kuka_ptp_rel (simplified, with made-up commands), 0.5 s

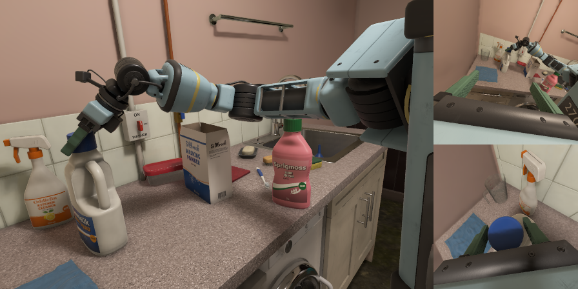R joints 61 77 -35 90 -117 66 25, 532 -605 260, 69 -20 -69, -28 -96 0, 72. L joints 58 38 -19 120 -79 64 -10, 407 97 393, 21 -96 -19, -97 -22 7, 110. Torso joints 517. Camera 433 38 400, -35 -89 -28, -92 38 -6

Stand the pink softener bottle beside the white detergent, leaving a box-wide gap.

R: PTP_REL {A1 0.06, A2 0.03, A3 0.00, A4 0.16, A5 -0.24, A6 -0.10, A7 0.10}
R: GRIP(109.8)
L: PTP_REL {A1 0.14, A2 -0.02, A3 -0.02, A4 0.07, A5 -0.06, A6 -0.01, A7 0.09}
